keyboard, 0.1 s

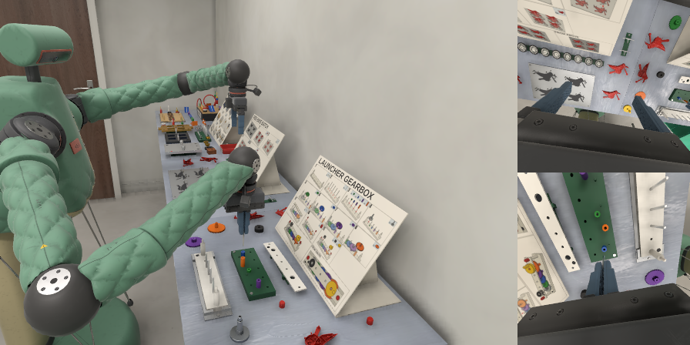R -30 513 837, 0 100 0, -95 0 -30, 3. L -74 313 1264, 0 100 0, 28 0 -96, 110. Base. Camera 613, 1 37 93, 100 -3 0

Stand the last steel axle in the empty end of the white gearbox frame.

R> a19 f1 s7 x3
